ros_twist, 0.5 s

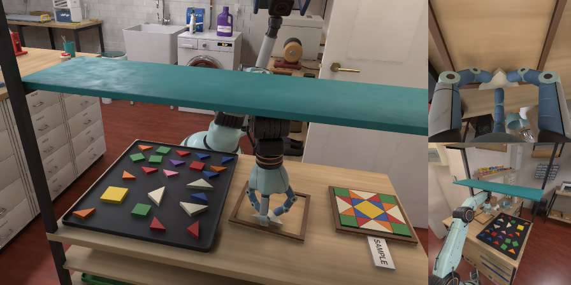R 475 -430 32, 10 4 -99, 99 -12 9, 28, tips 0 -23 132, 19 10 133, -19 10 132. Base. Camera 776 -973 547, -59 66 -47, 73 69 4

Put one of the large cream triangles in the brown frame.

twist: {linear: {x: 0.000, y: -0.001, z: -0.014}, angular: {x: -0.09, y: -0.02, z: 0.01}}
gripper: {position: 0.014}
thumb: {thumb_x: 0.000, thumb_y: 0.000, thumb_z: 0.000}
index: {index_x: 0.000, index_y: 0.000, index_z: 0.000}
middle: {middle_x: 0.000, middle_y: 0.000, middle_z: 0.000}
cmd_vel: {linear: {x: 0.000, y: 0.000}, angular: {z: 0.000}}
